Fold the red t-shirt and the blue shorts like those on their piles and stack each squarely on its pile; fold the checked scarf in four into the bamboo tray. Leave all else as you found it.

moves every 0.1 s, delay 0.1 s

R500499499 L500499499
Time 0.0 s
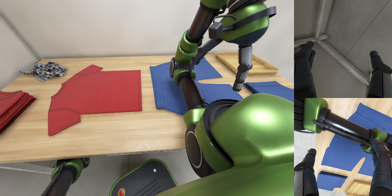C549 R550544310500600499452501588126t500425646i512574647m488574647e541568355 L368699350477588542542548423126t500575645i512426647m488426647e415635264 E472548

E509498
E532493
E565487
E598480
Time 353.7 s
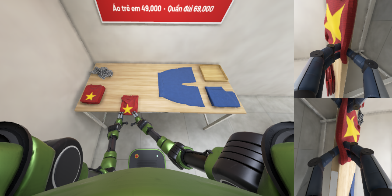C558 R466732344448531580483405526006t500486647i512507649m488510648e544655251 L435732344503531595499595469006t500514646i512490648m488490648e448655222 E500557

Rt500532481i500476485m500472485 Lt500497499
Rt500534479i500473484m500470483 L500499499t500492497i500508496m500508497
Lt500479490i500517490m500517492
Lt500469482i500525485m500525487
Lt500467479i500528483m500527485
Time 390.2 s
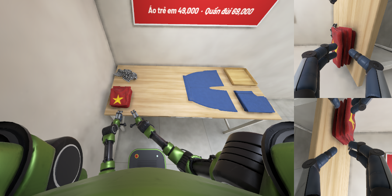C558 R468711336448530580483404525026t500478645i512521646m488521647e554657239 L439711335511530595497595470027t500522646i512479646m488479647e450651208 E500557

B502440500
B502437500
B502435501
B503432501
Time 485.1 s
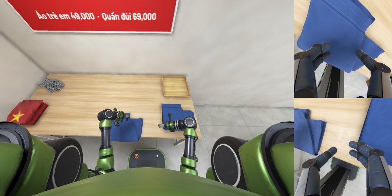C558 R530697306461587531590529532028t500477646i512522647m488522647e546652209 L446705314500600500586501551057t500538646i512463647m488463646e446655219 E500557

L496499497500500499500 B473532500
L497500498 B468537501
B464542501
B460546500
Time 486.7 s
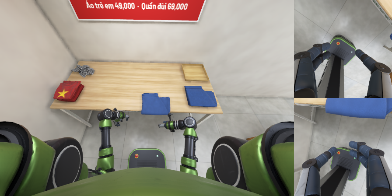C558 R531697307462587532590528532028t500477646i512522647m488522647e549652212 L447705315501600500586500551057t500538646i512463647m488463646e449655222 E500557

B493508500
hold
hold
hold
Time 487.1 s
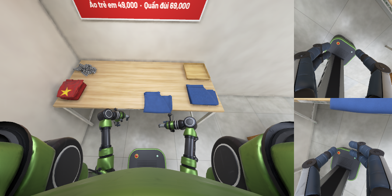C558 R531697307462587532590528532028t500477646i512522647m488522647e549652212 L447705315501600500586500551057t500538646i512463647m488463646e449655222 E500557

hold
hold
hold
R501502499501500498500t500492500i500508500m500508500 L499501499501502502500t500497500i500502500m500502500
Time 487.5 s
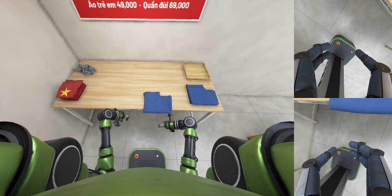C558 R530697306461587532590529532028t500477646i512522647m488522647e548652211 L447705314500600499586500551057t500538646i512463647m488463646e448655221 E500557

R504505500502501497500t500486500i500513500m500513500 L500503500503504503500t500493499i500505500m500505500
R507509502504501494500 L500507502505507506500t500497500i500502500m500502500
R509513503506502491500m500508500 L500510504506510509500t500501500i500499500m500500501
R511518505507502488500t500497500 L499513507508513511500i500498500m500498500
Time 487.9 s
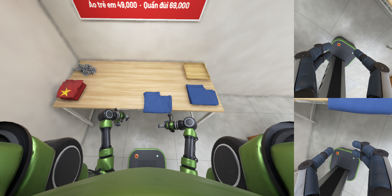C558 R531698307464587533591525532049t500466646i512532647m488532647e548652210 L446706314497600502588501548050t500534645i512466647m488466646e448655220 E500557

R512521506508501487500 L499514509509515513500
R514521507509500486500i500501500 L500514509510516513500
R515520507510499485500 L501513510510517514500
R515519507510499485500 L502513510510517514500
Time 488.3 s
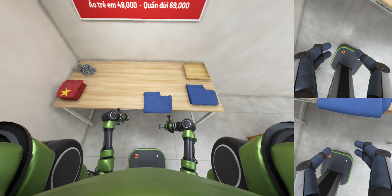C558 R535704309476588541594510533055t500463646i512535647m488535647e548651208 L446710318485598512593510534055t500536646i512465647m488465647e447655219 E500557

R515518506509499485500 L503512510510518514500
R515516506509498485500 L504510510510518513500
R515515505509497485500 L504509510509518513500
R514514505509496485500 L505508510509518513500
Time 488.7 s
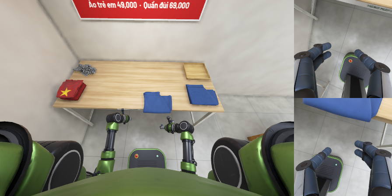C558 R540710312490586550594492534055t500463646i512535647m488535647e549650205 L446714321474593526596522518055t500536646i512465647m488464646e445654217 E500557

R513513505509495485500 L506507510509519513500
R512511506509495485500 L508507509509519513500
R512510506509495485500 L509506509509519513500
R511509505509494486500 L510506509509519513500
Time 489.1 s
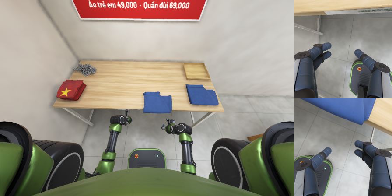C558 R545715314500581558589473537055t500463646i512535647m488535647e551649204 L448716325468585541594535501055t500536646i512465647m488464646e443654217 E500557

R511509505508494486500 L511506509509519512500
R510508505508493486500 L512505509509519512500
R509507506508493486500 L513504509508519512500
R508507506508492486500 L514504508508519512500
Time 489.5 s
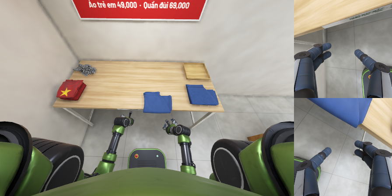C558 R549718316508575566581456539055t500463646i512535647m488535647e552649203 L451718329467576556586548486055t500537646i512465647m488464646e441654216 E500557

R507506507508492486500 L516504508508520512500
R506506507508492486500 L517504507508520512500
R505505507508492487500 L518504507508520512500
R504505507508491487500 L519503506508520512500
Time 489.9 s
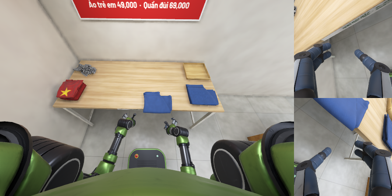C558 R551720318513567573569441541055t500463646i512535647m488535647e554649202 L456719332470566569574561473055t500537646i512465647m488464646e439654216 E500557

R503504508508491487500 L520503506508520511500
R503505508507491487500 L520503505508520511500
R502504509507490487500 L521504505508520511500
R500504508507490487500 L522504504508520511500
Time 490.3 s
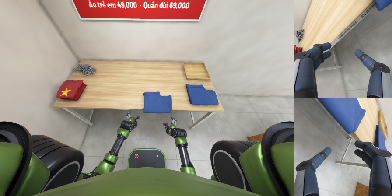C558 R552721321514558580556428542055t500463646i512535647m488535647e555649202 L462720334478556580559573464055t500537646i512465647m488464646e437654217 E500557

R499504508507490487500 L523504503508520512500
R499504508507490488500 L524504502508520511500
R498504509507489488500 L524505501507520511500
R497504509507489488500 L524505500507521511500
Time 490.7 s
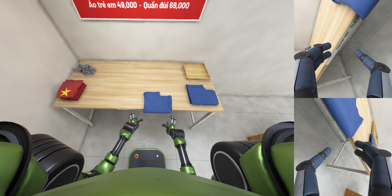C558 R552722324512550586540418541055t500463646i512535647m488535647e557649203 L470721336490547588540583460055t500537646i512465647m488464646e436654218 E500557

R496504509507489488500 L525505499507521511500
R495504509506489488500 L526505498508521511500
R494504509506489488500 L526505497508521511500
R493504508506488488500 L526506495508521511500
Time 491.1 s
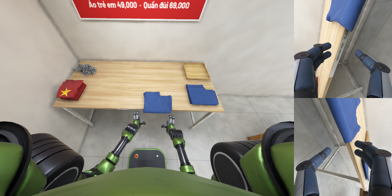C558 R551724327507541591524411539055t500463646i512535647m488535647e557650205 L478723336506540592520589460055t500537646i512465647m488464646e435654220 E500557

R493504508506488489500 L526506494507520510500
R492504508506489490500 L524506494507519509500
R493504508505490491500 L522506494506517508500
R493505507504492493500 L517506496505514507500
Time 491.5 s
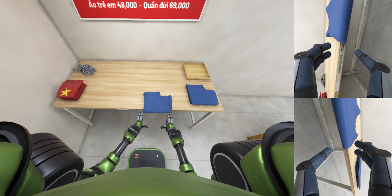C558 R549725330500535594508407535055t500463646i512535647m488535647e558651207 L487725335522534592501594465055t500537646i512465647m488464646e434655222 E500557

R495504506503494494500 L513505497503510506500
R497503504 L508503499502506503500
hold
hold
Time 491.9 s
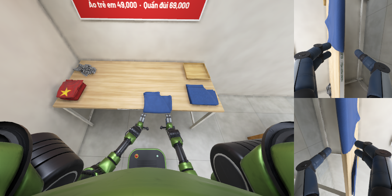C558 R547726332495531595499405531055t500463646i512535647m488535647e558652210 L492726334531531590490595470055t500537646i512465647m488464646e435655223 E500557

L500500499500501500500
L500499499
hold
R500500500
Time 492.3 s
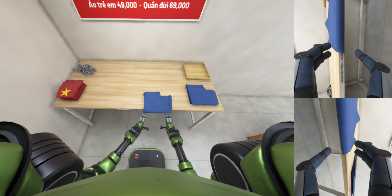C558 R547726333495531595498405531055t500463646i512535647m488535647e558652210 L492727334532531589490595470055t500537646i512465647m488464646e435655223 E500557

L500500500
R500501502 L501501502
R501502505 L502501505
R502503509 L503502509
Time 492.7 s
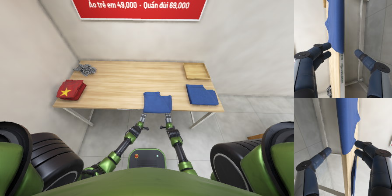C558 R547727333495531595498405531055t500463646i512535647m488535647e558652210 L492727334533531589490595470055t500537646i512465647m488464646e435655223 E500557

R502504513 L504503513
R502504516 L505504517501500501500
R501503519 L507503520
R501502522 L507502521
